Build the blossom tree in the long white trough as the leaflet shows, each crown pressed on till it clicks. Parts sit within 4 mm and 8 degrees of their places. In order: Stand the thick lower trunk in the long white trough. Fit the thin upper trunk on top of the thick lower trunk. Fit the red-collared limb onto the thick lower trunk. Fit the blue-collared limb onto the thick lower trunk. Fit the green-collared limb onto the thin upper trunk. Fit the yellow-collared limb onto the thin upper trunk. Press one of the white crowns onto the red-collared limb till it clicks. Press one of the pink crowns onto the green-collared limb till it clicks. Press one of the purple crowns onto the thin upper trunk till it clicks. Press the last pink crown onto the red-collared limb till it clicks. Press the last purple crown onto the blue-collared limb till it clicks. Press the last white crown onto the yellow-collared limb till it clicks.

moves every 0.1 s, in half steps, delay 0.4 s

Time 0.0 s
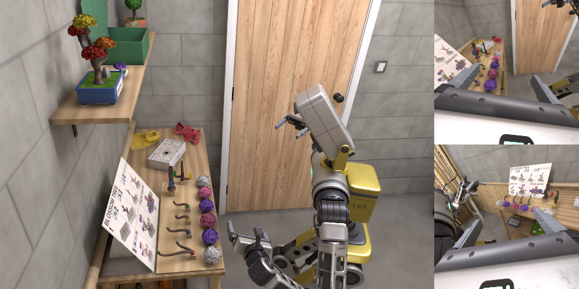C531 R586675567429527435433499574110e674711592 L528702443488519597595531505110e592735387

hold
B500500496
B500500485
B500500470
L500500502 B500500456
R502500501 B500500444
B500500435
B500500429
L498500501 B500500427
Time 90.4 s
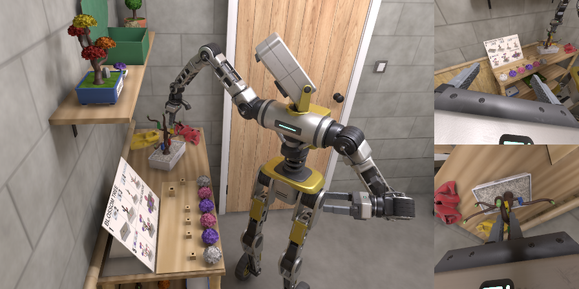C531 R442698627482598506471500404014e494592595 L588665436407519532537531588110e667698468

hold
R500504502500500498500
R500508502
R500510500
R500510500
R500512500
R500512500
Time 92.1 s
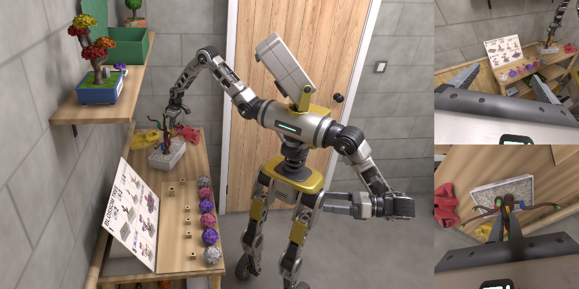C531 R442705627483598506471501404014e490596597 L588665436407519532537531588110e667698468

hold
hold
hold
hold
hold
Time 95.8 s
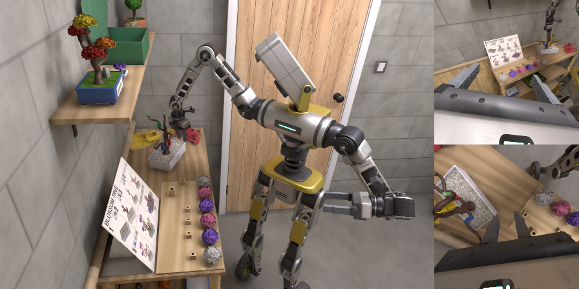C531 R460705597510599512578500437032e491589583 L588665436407519532537531588110e667698468

B500500495
B499500482
R500500502 B497500465
L498500502 B496500451
R500500504 B495500440
L498500500 B494500432
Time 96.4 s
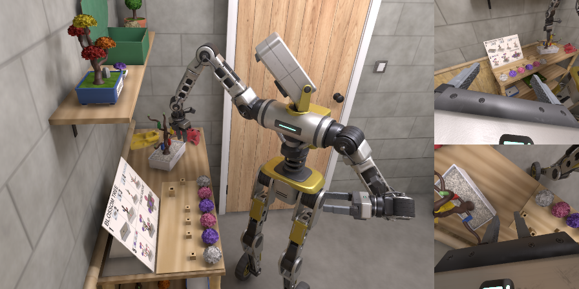C531 R461706599510599512577500436032e492589585 L586665436408519534539531587110e666698467

B494501429
R502500501 B495501431
R502500499 B495500436
B496500446
B497500459
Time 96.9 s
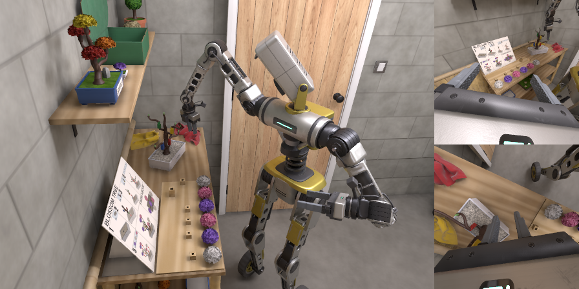C531 R477706626512599510563500422032e506589608 L567665441417519552555531577110e649698454

R499500498 B498500474
L501500497
R496500497 L502500499
hold
hold
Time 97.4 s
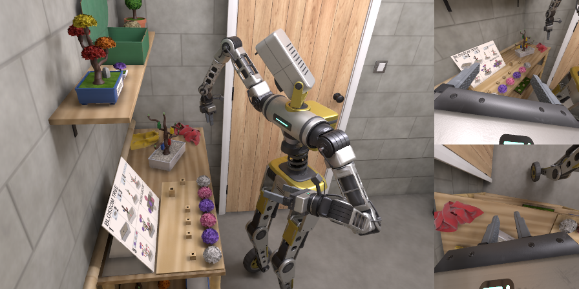C531 R498706649514599507546500411032e521589624 L549665450429519568570531565110e634698446

hold
R500502500500498500500
R502506504500490500500
R503514505498482501500
R503522510499472503500
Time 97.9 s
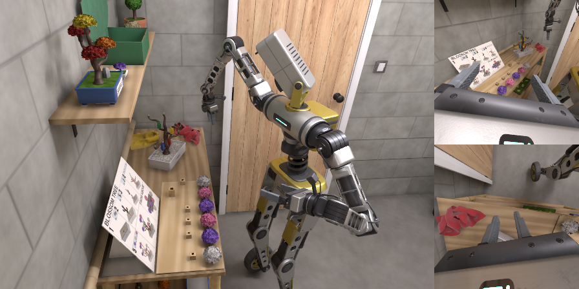C531 R498706649514599507545500411032e521589623 L548665450429519568570531564110e634698446

R504526512499464503500
R505528511498462501500
R505528511498462501500
R505528511499462503500
R504526509499462503500
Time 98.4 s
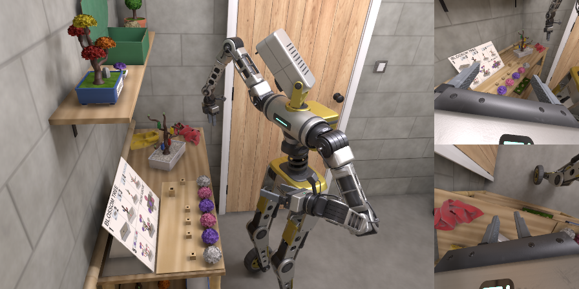C531 R499710651511599509562500421032e521592627 L548665450429519568570531564110e634698446

R504526509498462501500
R504526509498462501500
R504526507500462500500
R505526506500462500500
R504526504500462500500
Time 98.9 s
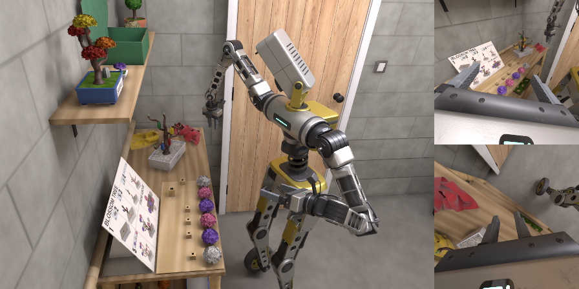C531 R500717654506599510585500448032e521596633 L548665450429519568570531564110e634698446

R504526504500462500500
R506526504500462500500
R506526504500462500500
R507526501500462500500
R507526501501462502500
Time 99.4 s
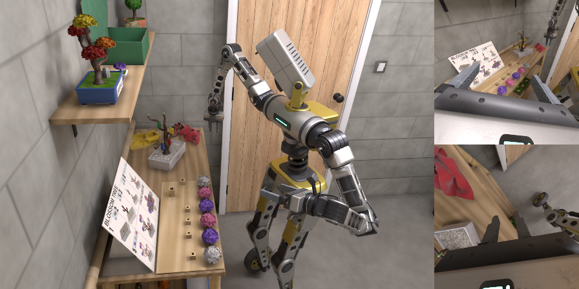C531 R502724655502599512598500481032e519601636 L548665450429519568570531564110e634698446

R506524499501462502500
R507524496503462501500
R507524496503462501500
R508524494503462501500
R507524492503462501500e450530463
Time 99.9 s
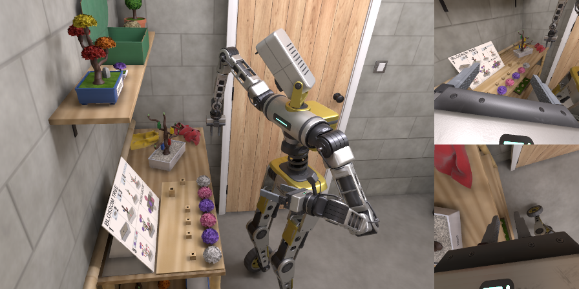C531 R504731656498599512599500517032e516606638 L548665450429519568570531564110e634698446

R509524491503462501500e444536454
R507522487504462503500e454536463
R508522485504462503500e468534476
R509520482504462504500e476530483
R510520479505462506500e481530489
